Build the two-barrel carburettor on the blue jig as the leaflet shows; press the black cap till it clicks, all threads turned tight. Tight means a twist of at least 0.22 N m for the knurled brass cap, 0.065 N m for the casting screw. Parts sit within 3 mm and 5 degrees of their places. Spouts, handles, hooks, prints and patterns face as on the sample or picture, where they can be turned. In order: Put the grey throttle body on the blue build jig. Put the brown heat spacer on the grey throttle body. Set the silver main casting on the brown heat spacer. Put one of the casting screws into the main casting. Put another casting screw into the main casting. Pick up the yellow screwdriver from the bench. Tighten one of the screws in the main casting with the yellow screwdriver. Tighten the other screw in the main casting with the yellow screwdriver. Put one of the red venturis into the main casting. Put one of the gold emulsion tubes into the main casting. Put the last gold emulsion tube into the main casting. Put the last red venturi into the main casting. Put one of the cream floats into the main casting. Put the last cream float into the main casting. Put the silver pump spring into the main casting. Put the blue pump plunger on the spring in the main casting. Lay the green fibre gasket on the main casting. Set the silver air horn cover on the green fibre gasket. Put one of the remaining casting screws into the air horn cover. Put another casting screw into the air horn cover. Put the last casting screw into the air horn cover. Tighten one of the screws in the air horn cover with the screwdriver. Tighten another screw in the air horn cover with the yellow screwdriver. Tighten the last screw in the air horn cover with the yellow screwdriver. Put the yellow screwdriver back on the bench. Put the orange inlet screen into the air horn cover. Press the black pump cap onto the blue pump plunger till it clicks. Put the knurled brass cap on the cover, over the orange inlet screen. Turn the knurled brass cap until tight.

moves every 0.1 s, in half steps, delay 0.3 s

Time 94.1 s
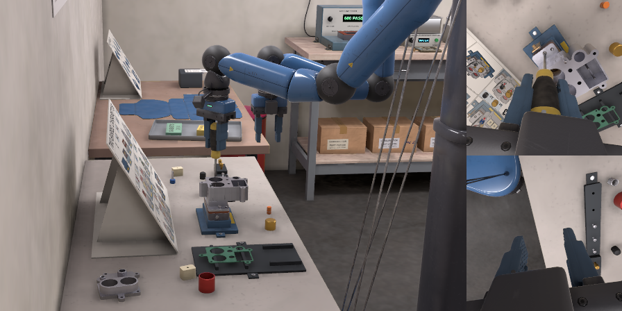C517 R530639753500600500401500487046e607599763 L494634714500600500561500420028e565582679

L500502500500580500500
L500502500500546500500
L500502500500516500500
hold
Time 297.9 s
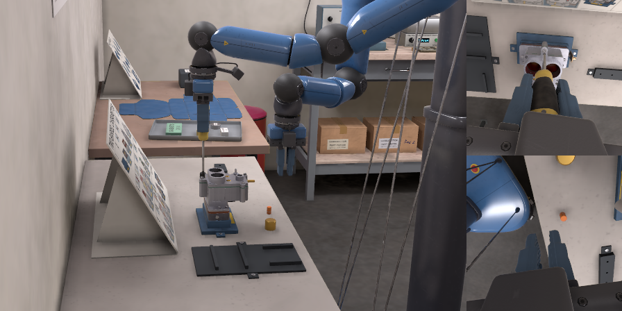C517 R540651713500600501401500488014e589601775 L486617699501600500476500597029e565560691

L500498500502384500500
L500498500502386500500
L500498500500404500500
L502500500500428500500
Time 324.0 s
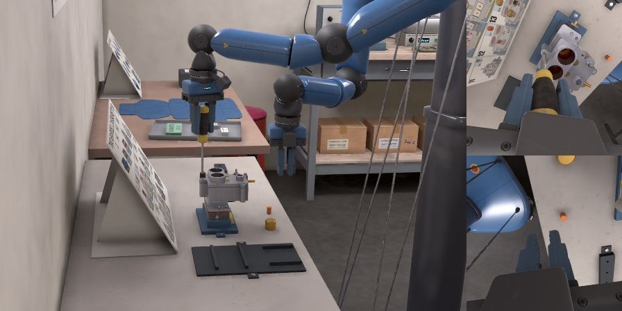C517 R540651713500600501401500488014e589601775 L485619699500600500590500543029e565560691

L500502500500556498500
L500502500500552500500
L502502500500536500500
L502502500500520500500
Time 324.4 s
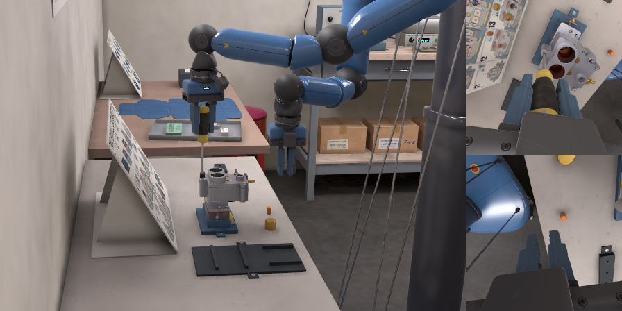C517 R540651713500600501401500488014e589601775 L486619699500600500596500526029e565560691

hold
hold
L500502500500530500500
L500502500500554500500
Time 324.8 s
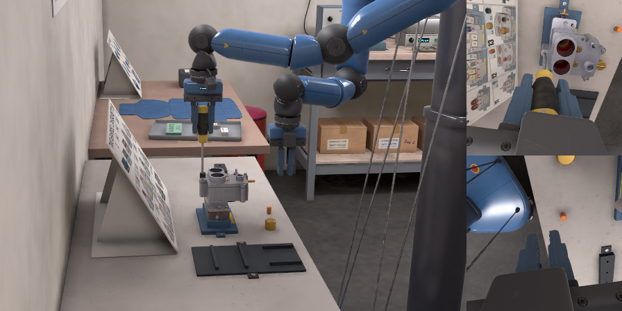C517 R540651713500600501401500488014e589601775 L486619699500600500600500505029e565560691

L500502500500550500500
L500502500500536500500
L500502500500520500500
hold
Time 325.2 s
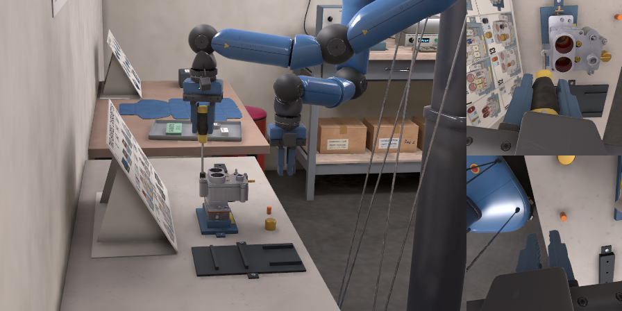C517 R540651713500600501401500488014e589601775 L486619699500600500598500480029e565560691

hold
L500502500500530500500
L502502500500556500500
L502502500500554500500
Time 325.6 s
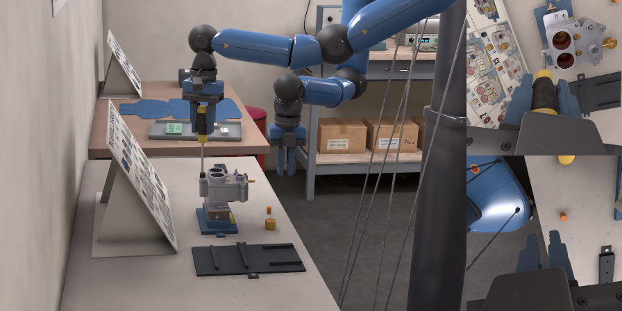C517 R540651713500600501401500488014e589601775 L486619699500600500595500469029e565560691

L500502500498538500500
L500502500500520500500
L500502498500508500500
hold
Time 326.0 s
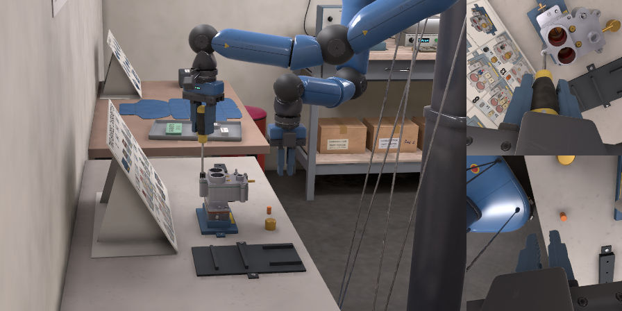C517 R540651713500600501401500488014e589601775 L486619699500600500581500441029e565560691

L500502500
L500502500498508500500
L500502500498532500500
L502502500500556500500
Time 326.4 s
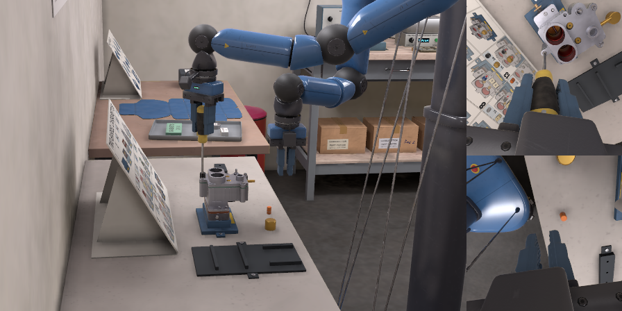C517 R540651713500600501401500488014e589601775 L486619699500600500578500438029e565560691

L502502499500556500500
L500502500500544500500
L500502500500528500500
L502502500
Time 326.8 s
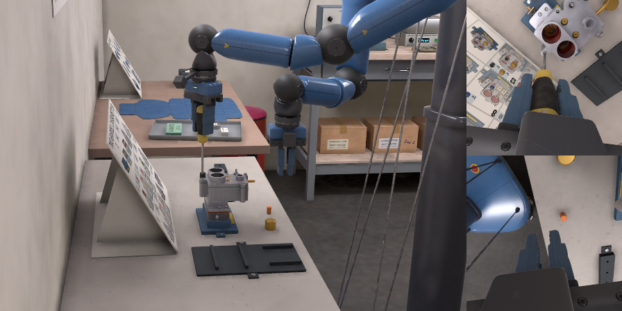C517 R540651713500600501401500488014e589601775 L486619699500600500562500422031e565560691

hold
hold
L500500500498488500500
L500500500498470500500
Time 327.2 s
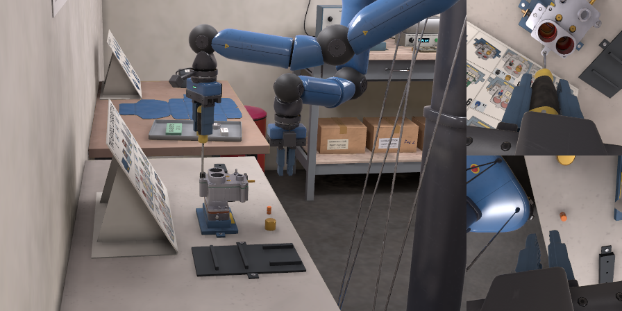C517 R540651713500600501401500488014e589601775 L486619699499600500552500415031e565561691

L500498500500472498500
L502498500500482500500
L502496500500490500500
L502492500500494500500
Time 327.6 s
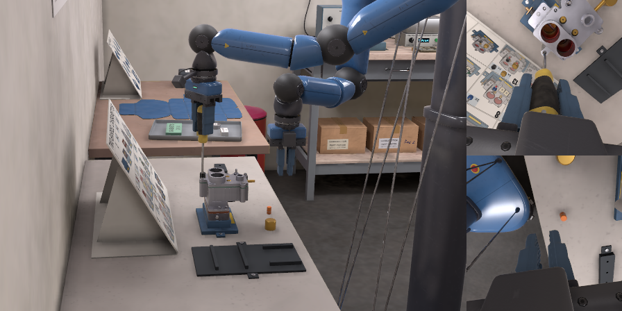C517 R540651713500600501401500488014e589601775 L486619699500600500565500424031e565560691

L500488500500490498500
L500488500500484500500
L500490500500486500500
L500494500
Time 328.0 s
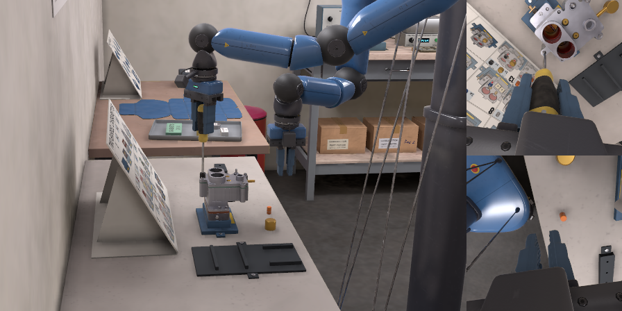C517 R540651713500600501401500488014e589601775 L486618699500600500571500429031e565560691

L500494500500498500500
hold
hold
hold
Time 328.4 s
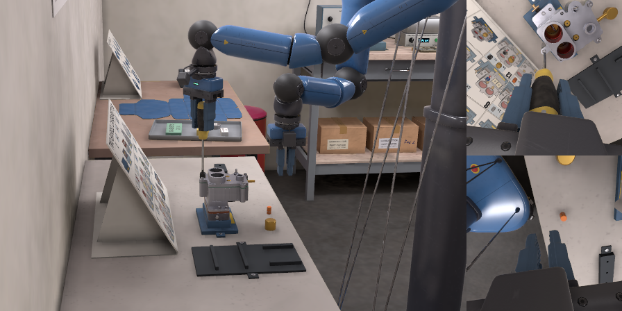C517 R540651713500600501401500488014e589601775 L486616699500600500575500434031e565560691

L500482500
L500464500
L500464500
L502476500
L502486500
